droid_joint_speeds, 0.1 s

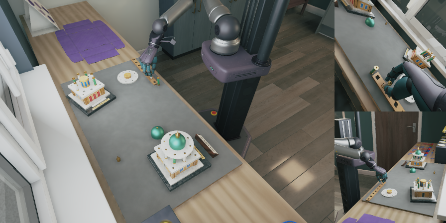R joints 89 80 79 124 -81 39 -10, 425 -73 58, 0 0 -100, 77 64 0, 11, tips 15 33 124, 24 59 125, 7 60 125, -10 40 66, -21 39 59. Torso joints 656. Base. Camera 603 901 798, -18 -66 -73, -96 27 -1

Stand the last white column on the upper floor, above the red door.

[0.01, 0.07, 0.02, 0.00, -0.07, 0.06, 0.02, 0.96, 0.001, 0.028, 0.000, 0.000, -0.017, 0.000, 0.001, -0.015, 0.000, 0.000, 0.000, 0.000, 0.000, 0.000, 0.000, 0.006, 0.000, 0.000, 0.00]
